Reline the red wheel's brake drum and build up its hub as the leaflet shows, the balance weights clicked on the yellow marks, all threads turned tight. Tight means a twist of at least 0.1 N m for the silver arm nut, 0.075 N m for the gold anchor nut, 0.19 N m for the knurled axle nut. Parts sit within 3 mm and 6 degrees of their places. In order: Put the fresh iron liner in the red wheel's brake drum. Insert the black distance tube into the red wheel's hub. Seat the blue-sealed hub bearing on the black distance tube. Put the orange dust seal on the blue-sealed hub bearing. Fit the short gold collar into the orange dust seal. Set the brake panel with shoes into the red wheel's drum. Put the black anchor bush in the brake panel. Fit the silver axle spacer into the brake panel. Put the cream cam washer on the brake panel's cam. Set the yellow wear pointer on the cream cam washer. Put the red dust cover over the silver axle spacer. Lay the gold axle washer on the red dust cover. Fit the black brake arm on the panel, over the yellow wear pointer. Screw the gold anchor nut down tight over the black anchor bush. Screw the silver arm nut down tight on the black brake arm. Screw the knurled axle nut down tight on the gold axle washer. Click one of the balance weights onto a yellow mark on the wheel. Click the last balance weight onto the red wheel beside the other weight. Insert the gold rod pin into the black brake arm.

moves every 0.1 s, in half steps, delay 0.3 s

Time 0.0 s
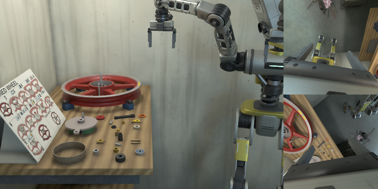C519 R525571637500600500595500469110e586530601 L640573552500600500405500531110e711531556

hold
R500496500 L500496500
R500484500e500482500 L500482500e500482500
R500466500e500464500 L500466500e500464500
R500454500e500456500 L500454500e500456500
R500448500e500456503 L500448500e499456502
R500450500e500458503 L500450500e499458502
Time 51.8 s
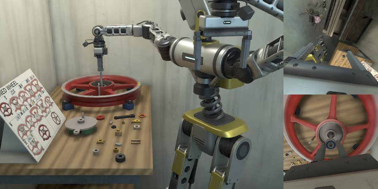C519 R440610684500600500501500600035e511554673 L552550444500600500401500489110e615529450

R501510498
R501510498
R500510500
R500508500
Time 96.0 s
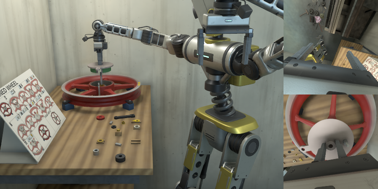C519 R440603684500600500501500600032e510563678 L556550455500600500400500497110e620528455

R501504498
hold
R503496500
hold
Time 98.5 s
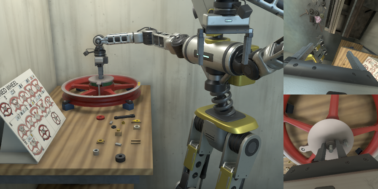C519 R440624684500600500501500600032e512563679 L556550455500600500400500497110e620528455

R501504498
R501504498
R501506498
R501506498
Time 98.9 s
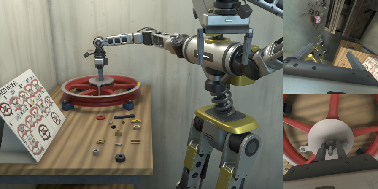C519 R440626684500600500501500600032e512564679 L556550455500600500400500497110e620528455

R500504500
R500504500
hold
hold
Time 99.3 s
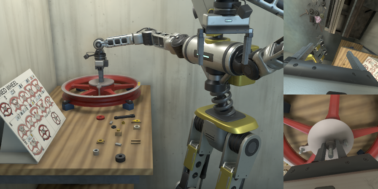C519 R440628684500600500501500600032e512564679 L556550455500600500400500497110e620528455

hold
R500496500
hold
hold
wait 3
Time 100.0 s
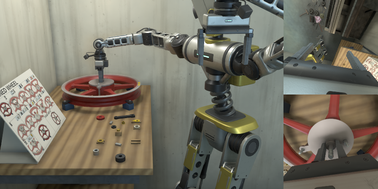C519 R440628684500600500501500600032e511564679 L556550455500600500400500497110e620529455

hold
hold
R500500500500500500510
R500500500500500500508
R501500498
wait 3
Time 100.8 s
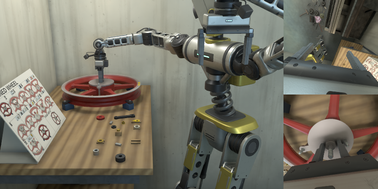C519 R440628684500600500501500600040e511564679 L556550454500600500400500497110e620528455

hold
hold
R499500502
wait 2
R500498500
R500484500
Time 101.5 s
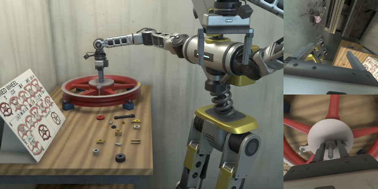C519 R440628684500600500501500600040e511564679 L556550454500600500400500497110e620528455

R500466500
R500436500
R501416496
R508422472
R514444446500500500503
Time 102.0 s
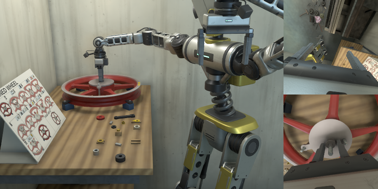C519 R440625684500600500501500600040e512564679 L556550454500600500400500497110e620528455

R521478423
R524510407
R526528402
R525534400
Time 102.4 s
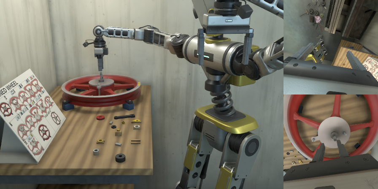C519 R441609678500600500501500600043e513562680 L556550454500600500400500497110e620528455

R525536403
R525536403
R525536403
R524536405
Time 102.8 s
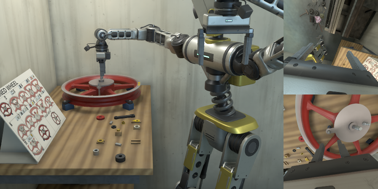C519 R446612660500600500501500600043e515561681 L556550454500600500400500497110e620528455

R524536405
R524536405
R525536403
R527536404
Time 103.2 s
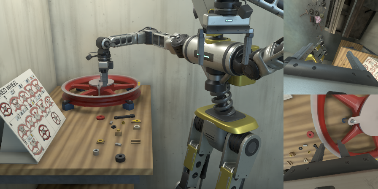C519 R452621636500600500501500600043e511564679 L556550454500600500400500497110e620528455

R525536406e456534459
R524536405
R524538405
R526542409
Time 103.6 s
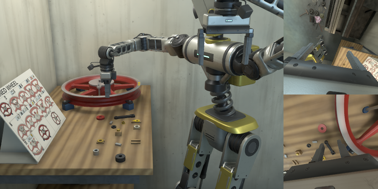C519 R458629615500600500501500600043e502572672 L556550454500600500400500497110e620528455

R523544415
R520546425
R513540448
R507528474
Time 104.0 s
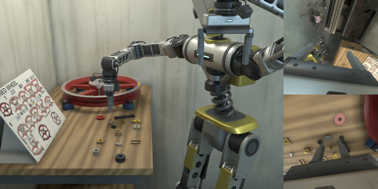C519 R463637594500600500501500600043e492581660 L556550454500600500400500497110e620529456

R502514491
hold
R500500500
R500500500
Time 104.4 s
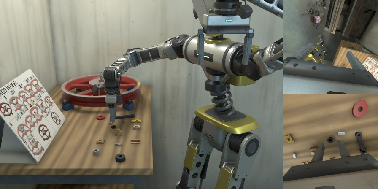C519 R466646582500600500501500600043e488588651 L556550454500600500400500497110e620528456

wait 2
R500510500500502500495
R500520500
R502530501
R502534501
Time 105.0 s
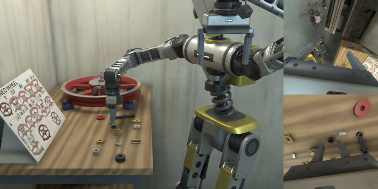C519 R466647582500600500501500600043e488588651 L556550454500600500400500497110e620529456

R500528500
R499518502
hold
R500502500
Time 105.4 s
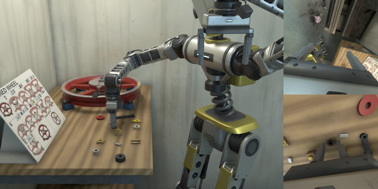C519 R466653582500600500502500600038e488590650 L556550454500600500400500497110e620529456

R500500500500500500462
hold
hold
hold
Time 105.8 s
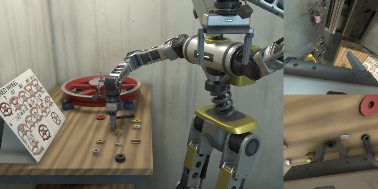C519 R466655582500600500502500600037e488591650 L556550454500600500400500497110e620529456

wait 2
R500480500
R499460502
R493440520
R485430542
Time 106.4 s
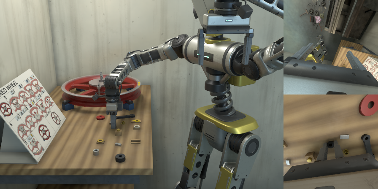C519 R466655582500600500502500600021e488591650 L556550454500600500400500497110e620529456

R477436564
R472446579
R470454587
R469460592
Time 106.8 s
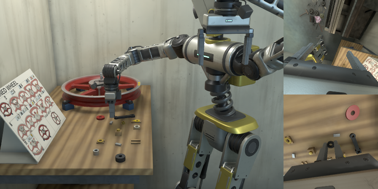C519 R464641588499600500502500600021e489585655 L556550454500600500400500497110e620529455

R467464593
R467468593
R467468593
R467468593
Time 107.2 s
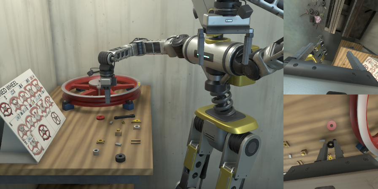C519 R457631608500600500502500600021e497576667 L556550454500600500400500497110e620529455

R467468593
R467470593
R467472593
R467474593
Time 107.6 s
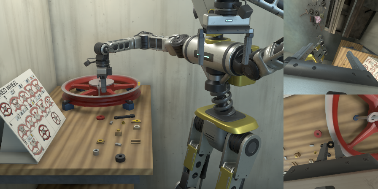C519 R450624629500600500502500600021e505569675 L556550454500600500400500497110e620529455

R467482590
R471492583
R482508555
R491518526
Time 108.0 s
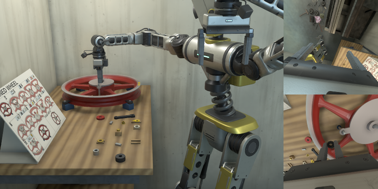C519 R443618649500600499502501600021e509565678 L556550454500600500400500497110e620529455

R496518507
R499512502
R500506500
R501504498
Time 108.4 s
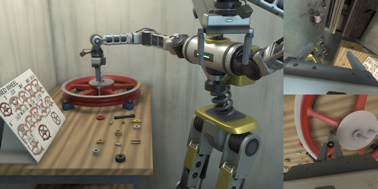C519 R439620660500600500502500600021e509565678 L556550454500600500400500497110e620529456

hold
hold
hold
hold
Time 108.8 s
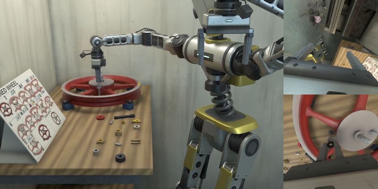C519 R440621660500600500502500600021e509565678 L556550454500600500400500497110e620529456

hold
R499502502
R499504502
R500508500
R500510500
R500512500
R500512500
R500510500
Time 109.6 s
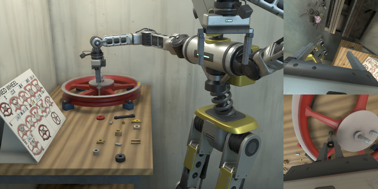C519 R439622660500600500502500600021e509565678 L556550454500600500400500497110e620529456

R500510500
R500510500
R500510500
R500510500
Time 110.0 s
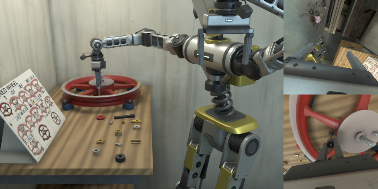C519 R439625660500600500502500600021e509565678 L556550454500600500400500497110e620529456

R500510500
R500510500
hold
hold
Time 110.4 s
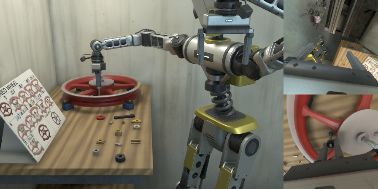C519 R439627660500600500502500600021e509565678 L556550454500600500400500497110e620529456

hold
R500500500500500500511
hold
hold
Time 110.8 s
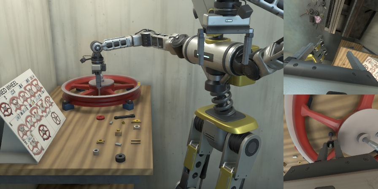C519 R439628660500600500502500600021e509566678 L556550454500600500400500497110e620529456

hold
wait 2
R500480500
R501460496
R503446479
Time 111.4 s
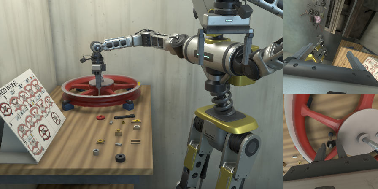C519 R439628660500600500502500600032e509566678 L556550454500600500400500497110e620529456

R504442456500500500510
R507464427
R511492407
R511508398
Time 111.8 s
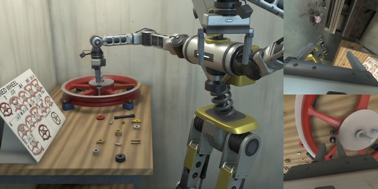C519 R440619657500600500502500600035e509565678 L556550455500600500400500497110e620529456

R511514398
R511518398e461518469
R511520398e462518465
R511518398e458526456
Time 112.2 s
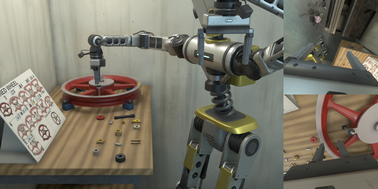C519 R442617636500600500502500600042e504568674 L556550454500600500400500497110e620528456

R512522400
R511522398
R512522400
R511520398
